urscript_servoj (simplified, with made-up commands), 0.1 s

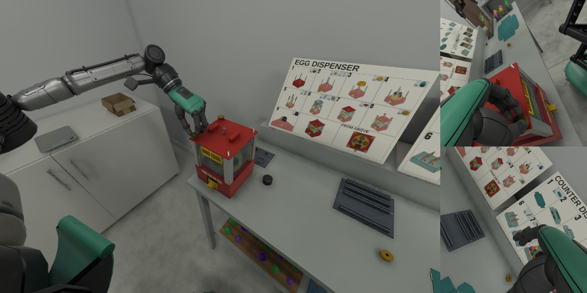R joints 159 95 -131 104 94 -75 -4, 459 -440 1086, -1 1 -100, 96 26 -1, 96, tips 15 -12 123, 24 106 124, 6 106 126, -10 41 66, -22 39 60. L joints 113 70 -102 90 131 -83 -75, 468 300 1030, 1 0 -100, 5 100 0, 7, tips 22 -37 123, 23 -58 124, 4 -59 125, -10 -42 57, -22 -41 51. Torso joints 253. Base. Head 25 34. Camera 131 37 1315, 68 35 -65, 42 -91 -5
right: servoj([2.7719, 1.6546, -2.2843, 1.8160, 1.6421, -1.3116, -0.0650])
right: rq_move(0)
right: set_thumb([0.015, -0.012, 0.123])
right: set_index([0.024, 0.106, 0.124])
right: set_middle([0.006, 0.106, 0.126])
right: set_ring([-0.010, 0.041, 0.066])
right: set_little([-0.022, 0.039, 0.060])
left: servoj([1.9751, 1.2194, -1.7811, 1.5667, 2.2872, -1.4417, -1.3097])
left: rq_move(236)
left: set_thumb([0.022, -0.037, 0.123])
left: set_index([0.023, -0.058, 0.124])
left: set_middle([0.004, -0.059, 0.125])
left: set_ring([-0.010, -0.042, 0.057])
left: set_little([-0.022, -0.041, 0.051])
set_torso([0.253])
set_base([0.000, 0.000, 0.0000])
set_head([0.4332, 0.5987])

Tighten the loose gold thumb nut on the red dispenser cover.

right: servoj([2.7712, 1.6506, -2.2859, 1.8128, 1.6443, -1.3092, -0.0653])
right: rq_move(1)
right: set_ring([-0.010, 0.041, 0.065])
right: set_little([-0.021, 0.039, 0.060])
left: servoj([1.9658, 1.2196, -1.7861, 1.5699, 2.2912, -1.4400, -1.3220])
left: rq_move(181)
left: set_thumb([0.014, -0.024, 0.124])
left: set_index([0.023, -0.070, 0.125])
left: set_middle([0.006, -0.070, 0.125])
left: set_ring([-0.010, -0.041, 0.062])
left: set_little([-0.021, -0.039, 0.058])
set_base([0.000, 0.000, -0.0004])
set_head([0.4313, 0.5992])
